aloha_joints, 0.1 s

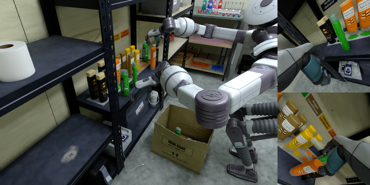R joints 125 35 -73 97 33 -94 47, 934 -176 835, 16 -40 -90, 98 -3 18, 56, tips 21 20 153, 30 96 155, 6 96 155. L joints 123 67 -92 119 36 -83 93, 777 374 668, 12 9 -99, -82 -55 -15, 74, tips 21 -11 153, 30 -105 155, 6 -106 154. Torso joints 165. Base. Camera 350 1212 1339, 38 -74 -55, -89 -46 0
[2.146, 1.162, -1.598, 2.073, 0.627, -1.446, 1.617, 0.62, 0.021, -0.011, 0.153, 0.030, -0.105, 0.155, 0.006, -0.106, 0.154, 2.176, 0.614, -1.270, 1.689, 0.578, -1.648, 0.821, 0.47, 0.021, 0.020, 0.153, 0.030, 0.096, 0.155, 0.006, 0.096, 0.155, 0.165, 0.000, 0.000, 0.000]

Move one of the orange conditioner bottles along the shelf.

[2.146, 1.161, -1.598, 2.073, 0.627, -1.447, 1.617, 0.62, 0.021, -0.011, 0.153, 0.030, -0.105, 0.155, 0.006, -0.105, 0.154, 2.178, 0.628, -1.273, 1.702, 0.576, -1.665, 0.806, 0.47, 0.021, 0.020, 0.153, 0.030, 0.096, 0.155, 0.006, 0.096, 0.155, 0.165, 0.000, 0.000, 0.000]
